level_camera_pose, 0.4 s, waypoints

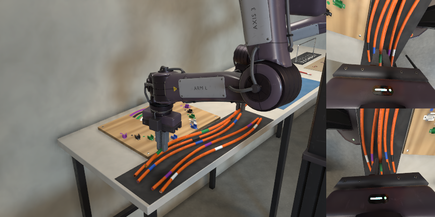R 283 525 1087, -1 100 0, -79 -1 62, 8. L -16 525 825, -1 100 1, 84 1 -54, 8. Base. Camera 1385, -1 43 90, 100 3 0
R571631522499600500421499562008 L496631456499600501584501446008 B500500500

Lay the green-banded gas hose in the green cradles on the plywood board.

R562622529500600500450500586000 L490622465500600499596500472000
